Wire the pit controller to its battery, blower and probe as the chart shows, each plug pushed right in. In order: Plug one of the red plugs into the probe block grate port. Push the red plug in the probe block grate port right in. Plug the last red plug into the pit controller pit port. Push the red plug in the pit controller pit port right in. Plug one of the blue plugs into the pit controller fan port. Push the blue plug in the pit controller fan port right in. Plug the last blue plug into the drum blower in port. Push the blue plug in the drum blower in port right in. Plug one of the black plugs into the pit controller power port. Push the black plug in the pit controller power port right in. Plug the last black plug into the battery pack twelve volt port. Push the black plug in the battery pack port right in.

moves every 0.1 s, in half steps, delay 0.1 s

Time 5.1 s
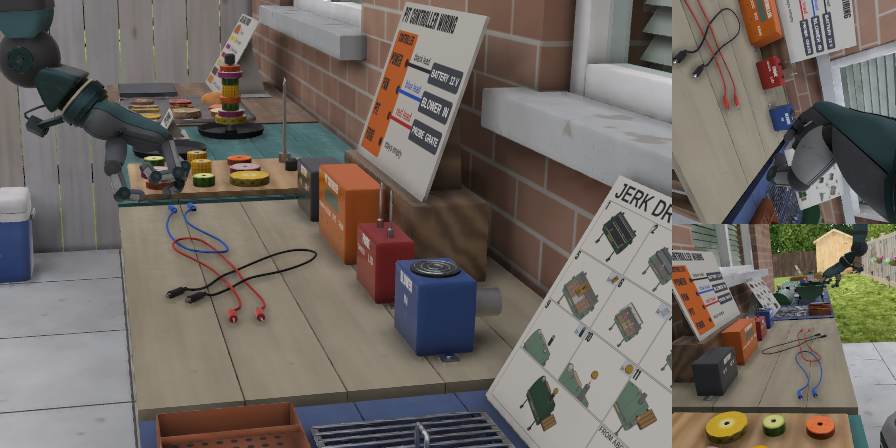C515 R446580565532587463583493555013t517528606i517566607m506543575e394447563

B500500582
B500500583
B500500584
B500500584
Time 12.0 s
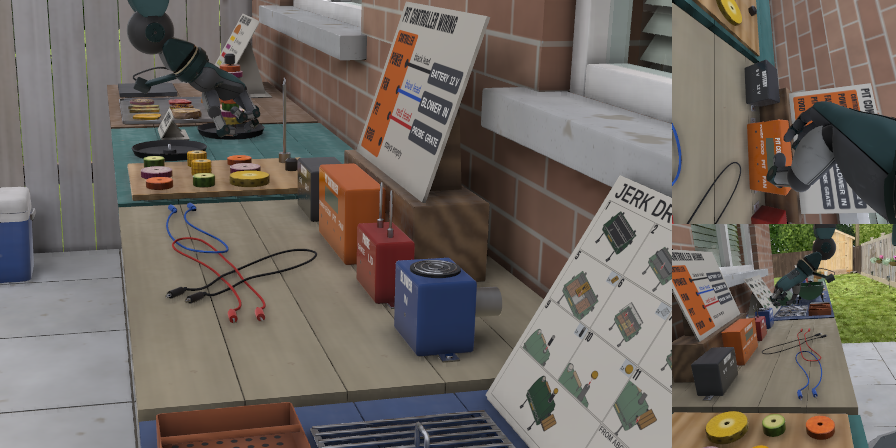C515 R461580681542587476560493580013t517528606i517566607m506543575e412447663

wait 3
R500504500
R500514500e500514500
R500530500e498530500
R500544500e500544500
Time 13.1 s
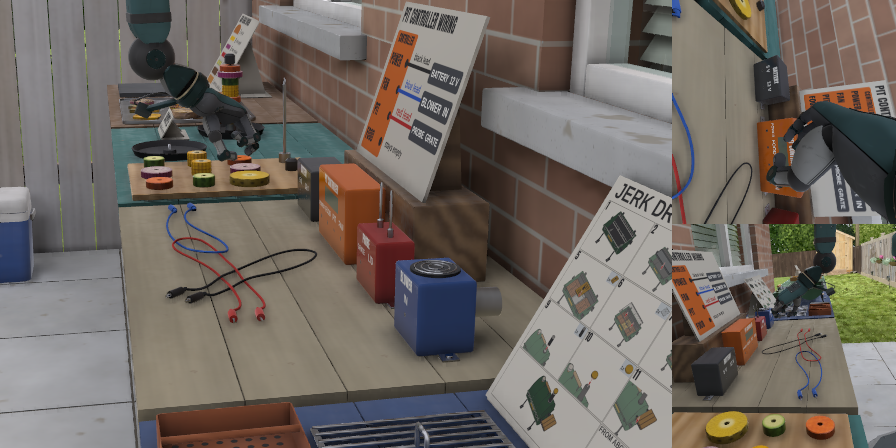C515 R461592681542587476560493580013t517528606i517566607m506543575e413459664

R498538500e498538500
R500532500e496532499
R500518500e493520497
hold
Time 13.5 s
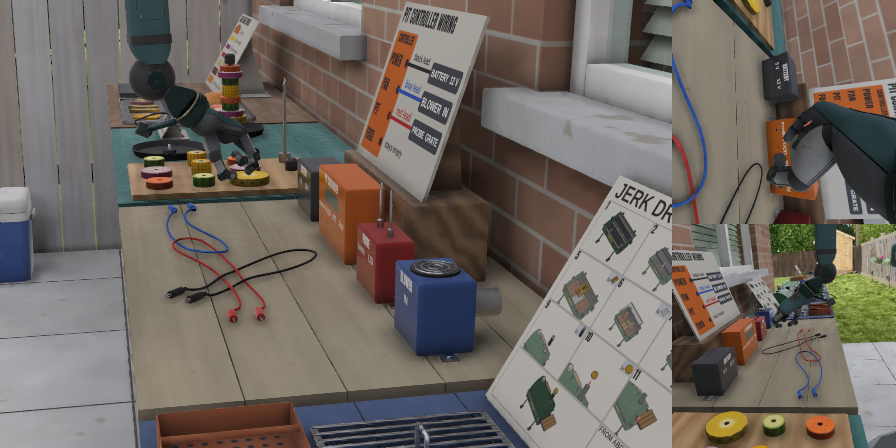C515 R461600681542587476560493580013t517528606i517566607m506543575e413467663

hold
hold
hold
R502504477500506500500
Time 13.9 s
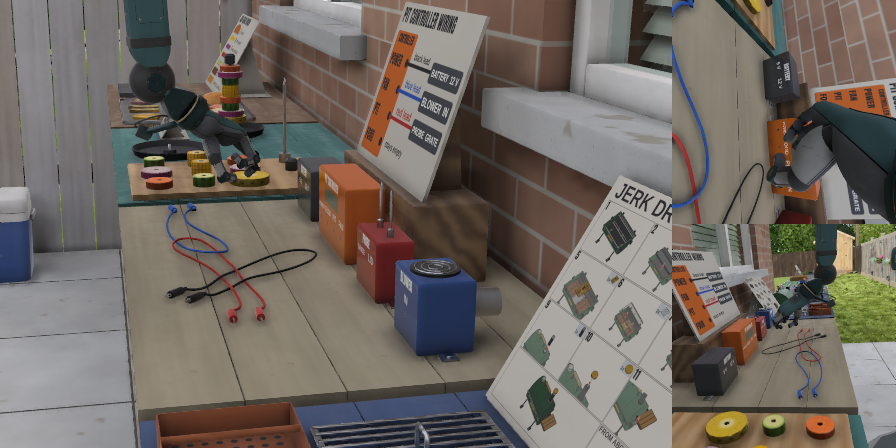C515 R461601681542587476560493580013t517528606i517566607m506543575e412468663

R503508449500512500500
R505510422500518500500
R504514406500522502500
R505514398500524502500
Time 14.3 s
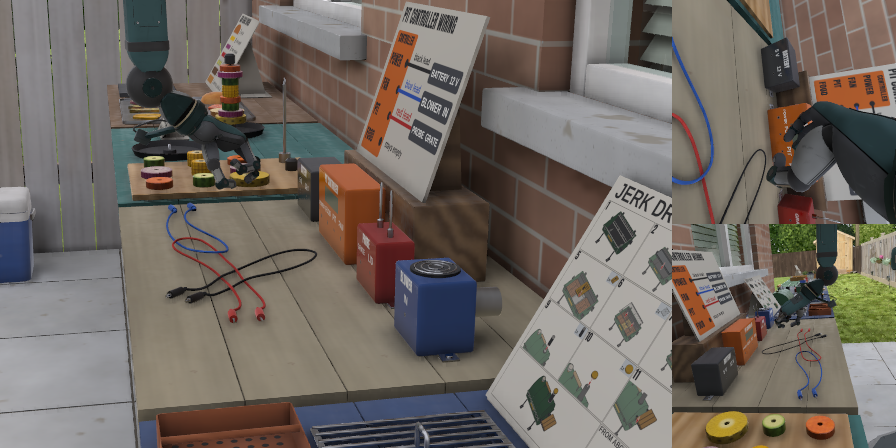C515 R462602671540587473566493575013t517528606i517566607m506543575e415469658

R506514395500526500500
R508514393500526500500
R506514393500526500500
R506514393500526500500
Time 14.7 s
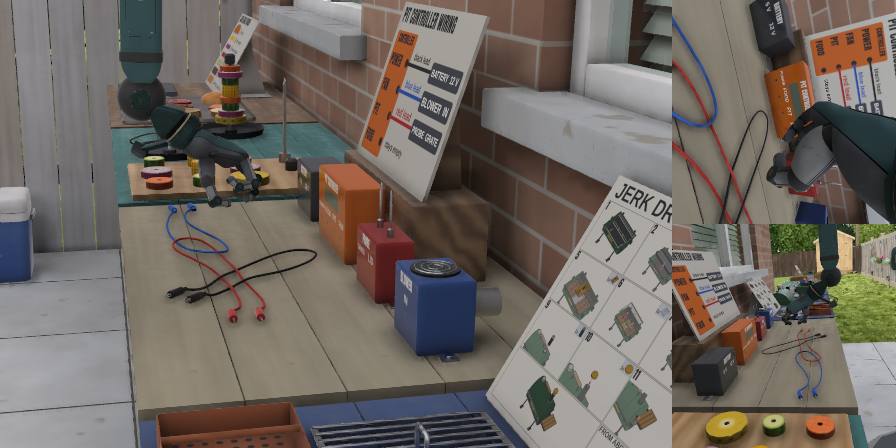C515 R463605650534588467579493561013t517528606i517566607m506543575e419471646

R506516391500526500500
R508514391500528500500
R506514391500526500500
R504514392500526502500
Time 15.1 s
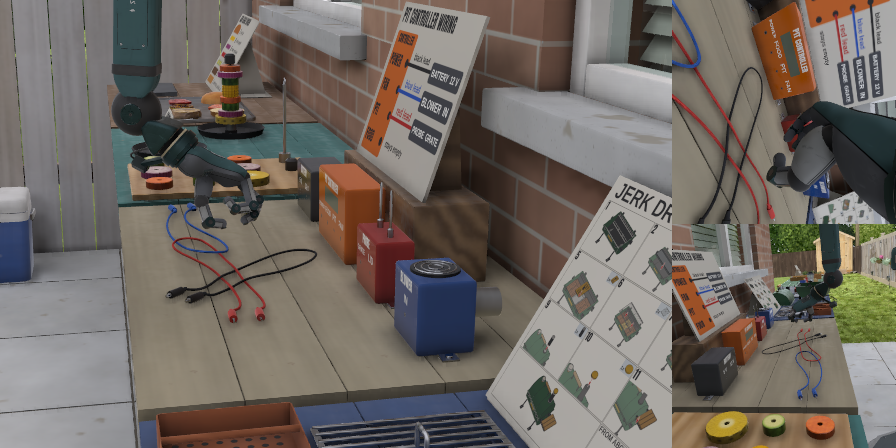C515 R464608627527588461589493545013t517528606i517566607m506543575e421474632

R506514393500526500500
R506518393500524500500
R505520398500524500500
R503522412500520500500
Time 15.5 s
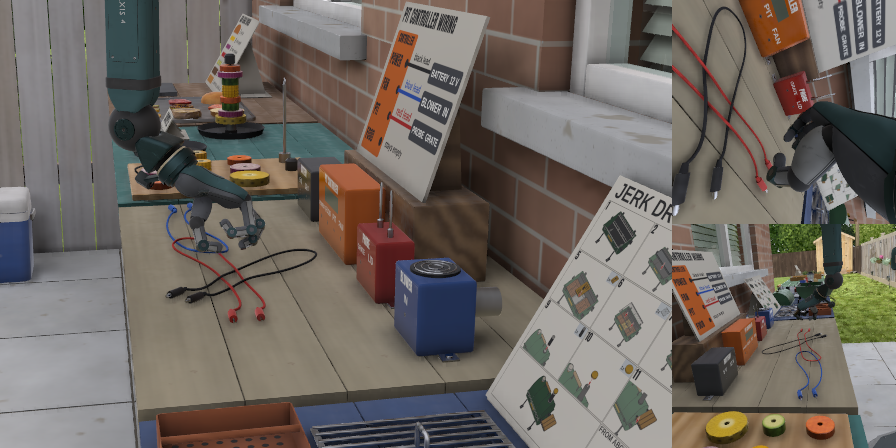C515 R464612605518589458596493527013t517528606i517566607m506543575e421478617

R501522433500514500500
R501516457500508500500
R500510476500504500500
R500506486500502500500
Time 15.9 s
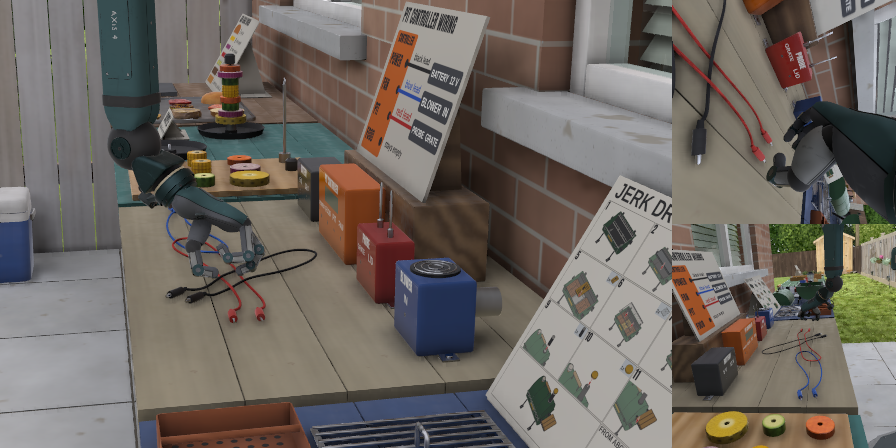C515 R465616590513589457598493516013t517528606i517566607m506543575e420482609

R499502492500502500500
R499500496
R500500498
hold
